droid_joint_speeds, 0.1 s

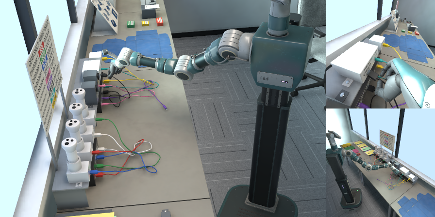R joints -28 44 89 52 3 -55 81, -76 -887 122, 25 -43 -87, -87 -50 0, 4, tips 17 33 107, 18 60 108, 6 43 74, -10 41 66, -22 39 60. Torso joints 733. Base. Camera 1439 216 1168, -73 -38 -57, -43 90 -5

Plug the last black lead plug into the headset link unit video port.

[-0.03, 0.04, 0.03, -0.06, 0.02, 0.02, -0.03, 0.99, 0.010, 0.019, 0.001, 0.002, -0.013, 0.001, 0.000, 0.000, 0.000, 0.000, 0.000, 0.000, 0.000, 0.000, 0.000, 0.000, 0.000, 0.000, 0.00]
